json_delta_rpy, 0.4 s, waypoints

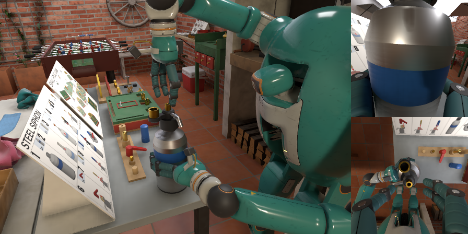R 462 -4 288, 1 -1 -100, 13 -99 1, 57, tips 0 -38 145, 12 36 147, -12 36 147. L 465 -27 96, 31 -95 0, -95 -31 0, 74, tips 0 46 145, 12 -45 146, -12 -45 146. Base. Camera 592 561 501, -23 -87 -43, -96 28 -4

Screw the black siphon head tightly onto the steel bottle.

{"right": {"position": {"x": 0.3, "y": -0.2, "z": -0.2}, "rotation": {"roll": 0.0, "pitch": 0.7, "yaw": 47.9}, "thumb": {"thumb_x": 0.0, "thumb_y": -0.2, "thumb_z": 0.0}, "index": {"index_x": 0.0, "index_y": 0.3, "index_z": 0.0}}, "left": {"position": {"x": 0.4, "y": 0.1, "z": -0.8}, "rotation": {"roll": -0.5, "pitch": -0.3, "yaw": -0.4}, "grip": 0.46, "thumb": {"thumb_x": 0.0, "thumb_y": -26.7, "thumb_z": -2.6}, "index": {"index_x": 0.0, "index_y": 24.6, "index_z": -3.7}, "middle": {"middle_x": 0.0, "middle_y": 24.6, "middle_z": -3.8}}, "base": {"forward": -0.1, "left": -0.3, "turn_left": 0.0}}
